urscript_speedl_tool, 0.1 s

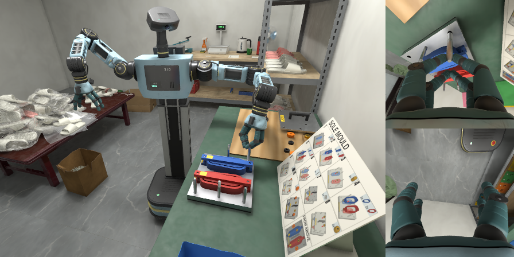R -560 406 1011, 0 100 0, 99 0 -12, 112, tips 19 -66 131, 19 66 131, -19 66 131, -19 -66 131. L 216 481 722, -28 93 -24, 67 1 -74, 6, tips 18 10 130, 19 -11 130, -19 -4 131, -19 7 131. Base. Camera 603, -1 48 88, 100 3 0

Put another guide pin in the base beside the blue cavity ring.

speedl(in_tool([0.000, 0.000, 0.000, 0.00, 0.00, 0.00]), a=5) # right
rq_move(0) # right
set_thumb([0.000, 0.000, 0.000]) # right
set_index([0.000, 0.000, 0.000]) # right
set_middle([0.000, 0.000, 0.000]) # right
set_ring([0.000, 0.000, 0.000]) # right
speedl(in_tool([0.007, 0.004, 0.021, 0.00, 0.00, 0.00]), a=5) # left
rq_move(255) # left
set_thumb([0.000, 0.000, 0.000]) # left
set_index([0.000, 0.000, 0.000]) # left
set_middle([0.000, 0.000, 0.000]) # left
set_ring([0.000, 0.000, 0.000]) # left
set_base([0.000, 0.000, 0.00])
